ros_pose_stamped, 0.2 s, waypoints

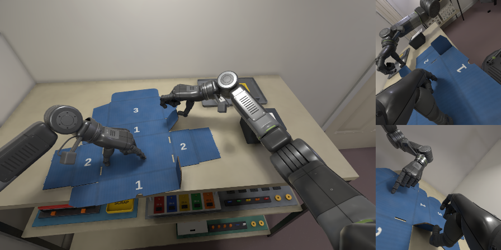R 613 -78 69, 13 51 -85, 19 83 53, 26, tips 16 20 105, 16 77 108, 6 44 75, -10 40 66, -22 39 59. L 475 91 14, 1 -2 -100, 0 100 -2, 70, tips 16 13 122, 14 -100 125, 6 -44 74, -10 -40 67, -21 -39 59. Base. Head -13 42. Camera 116 -20 527, 67 -16 -73, -22 -98 2
right_pose: {position: {x: 0.6126, y: -0.0775, z: 0.0690}, orientation: {x: 0.111, y: 0.955, z: 0.272, w: 0.034}}
right_gripper: {position: 0.0260}
right_thumb: {thumb_x: 0.0162, thumb_y: 0.0197, thumb_z: 0.1054}
right_index: {index_x: 0.0160, index_y: 0.0775, index_z: 0.1079}
right_middle: {middle_x: 0.0061, middle_y: 0.0439, middle_z: 0.0747}
right_ring: {ring_x: -0.0100, ring_y: 0.0402, ring_z: 0.0661}
right_little: {little_x: -0.0216, little_y: 0.0391, little_z: 0.0595}
left_pose: {position: {x: 0.4752, y: 0.0914, z: 0.0136}, orientation: {x: 0.000, y: 1.000, z: -0.008, w: 0.003}}
left_gripper: {position: 0.0698}
left_thumb: {thumb_x: 0.0158, thumb_y: 0.0128, thumb_z: 0.1220}
left_index: {index_x: 0.0144, index_y: -0.1005, index_z: 0.1251}
left_middle: {middle_x: 0.0061, middle_y: -0.0436, middle_z: 0.0743}
left_ring: {ring_x: -0.0095, ring_y: -0.0404, ring_z: 0.0665}
left_little: {little_x: -0.0213, little_y: -0.0391, little_z: 0.0594}
base: {forward: 0.0000, left: 0.0000, turn_left: 0.000}
head: {pan: -0.221, tilt: 0.727}

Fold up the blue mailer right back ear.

right_pose: {position: {x: 0.6114, y: -0.0396, z: 0.0673}, orientation: {x: 0.113, y: 0.962, z: 0.247, w: 0.027}}
right_gripper: {position: 0.0283}
right_thumb: {thumb_x: 0.0182, thumb_y: 0.0167, thumb_z: 0.1064}
right_index: {index_x: 0.0160, index_y: 0.0776, index_z: 0.1080}
right_middle: {middle_x: 0.0061, middle_y: 0.0439, middle_z: 0.0748}
right_ring: {ring_x: -0.0100, ring_y: 0.0404, ring_z: 0.0663}
right_little: {little_x: -0.0212, little_y: 0.0390, little_z: 0.0599}
left_pose: {position: {x: 0.4735, y: 0.0926, z: 0.0012}, orientation: {x: 0.001, y: 1.000, z: 0.000, w: -0.002}}
left_gripper: {position: 0.0553}
left_thumb: {thumb_x: 0.0142, thumb_y: 0.0078, thumb_z: 0.1229}
left_index: {index_x: 0.0156, index_y: -0.0916, index_z: 0.1271}
left_middle: {middle_x: 0.0064, middle_y: -0.0432, middle_z: 0.0747}
left_ring: {ring_x: -0.0098, ring_y: -0.0402, ring_z: 0.0666}
left_little: {little_x: -0.0209, little_y: -0.0390, little_z: 0.0593}
